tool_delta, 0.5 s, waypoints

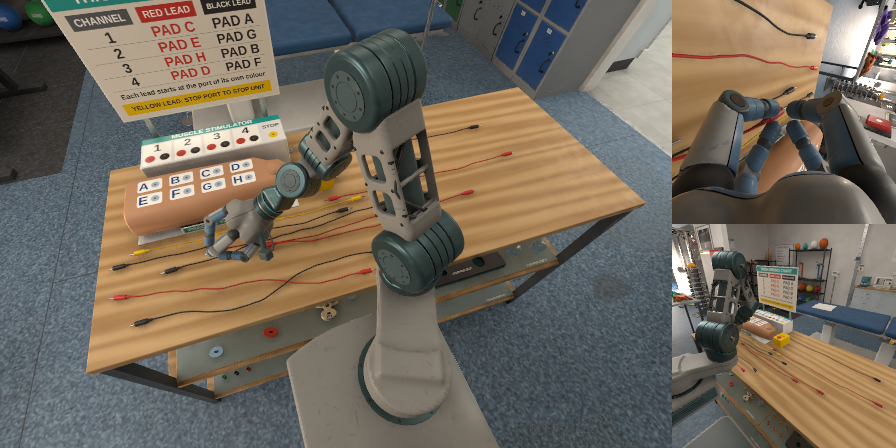R -271 616 355, -76 61 -22, -63 -61 49, 18, tips 0 -20 156, 17 0 155, 0 17 155, -18 0 156. Base. Head -18 56. Camera 1526, 0 83 56, 100 0 0

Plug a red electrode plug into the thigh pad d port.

R570585520508487479499t500501500i500500500m500500500r502500499 B500500500 E501500
